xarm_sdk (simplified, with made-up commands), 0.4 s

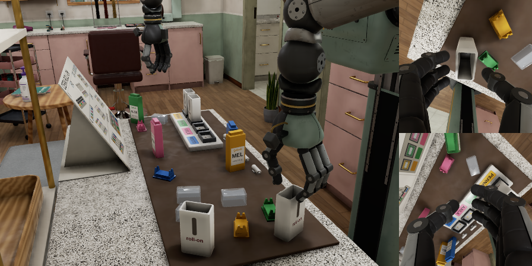R 585 -379 981, 0 1 -100, -77 -63 -1, 18, tips 0 -19 145, 23 17 147, 0 17 146, -23 16 146. L 444 329 882, -1 0 -100, 47 -88 0, 48, tips 0 34 144, 23 -32 146, 0 -32 146, -23 -32 146. Base. Camera 768 875 1231, -24 -90 -37, -96 27 -3
right.set_servo_cartesian([585.5, -379.2, 981.4, -179.6, 0.1, -50.8])
right.set_gripper_position(122)
right.move_thumb(0.0, -18.8, 144.6)
right.move_index(23.0, 16.8, 146.6)
right.move_middle(0.0, 17.1, 146.3)
right.move_ring(-23.0, 16.4, 146.5)
left.set_servo_cartesian([443.6, 328.9, 882.3, -179.8, 0.4, 27.8])
left.set_gripper_position(323)
left.move_thumb(0.0, 34.1, 144.4)
left.move_index(23.0, -31.6, 146.3)
left.move_middle(0.0, -31.6, 146.3)
left.move_ring(-23.0, -31.6, 146.3)
base.move(0.0, 0.0, 0.0)

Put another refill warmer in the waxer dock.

right.set_servo_cartesian([585.7, -379.2, 981.8, -179.6, 0.1, -50.8])
right.set_gripper_position(125)
right.move_thumb(0.0, -18.9, 144.5)
right.move_index(23.0, 16.5, 146.3)
right.move_middle(0.0, 17.5, 146.4)
right.move_ring(-23.0, 16.8, 146.6)
left.set_servo_cartesian([443.0, 328.8, 855.5, -180.0, 0.0, 27.7])
left.set_gripper_position(300)
left.move_thumb(0.0, 31.1, 144.4)
left.move_index(23.0, -28.6, 146.3)
left.move_middle(0.0, -28.6, 146.3)
left.move_ring(-23.0, -28.6, 146.3)
